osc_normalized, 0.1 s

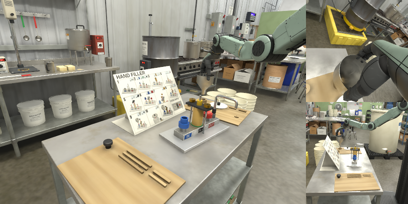R 771 -387 200, 1 0 -100, 77 -64 1, 102, tips 19 -4 149, 31 117 150, 8 117 150, -13 51 68. Base. Camera 121 613 437, 71 -60 -36, -64 -77 3

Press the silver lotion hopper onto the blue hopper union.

[0.000, 0.138, 0.042, 0.002, -0.006, 0.022, -0.52, 0.000, 0.000, 0.000, 0.000, 0.000, 0.000, 0.000, 0.000, 0.000, 0.000, 0.000, 0.000, 0.000, 0.000, 0.000]
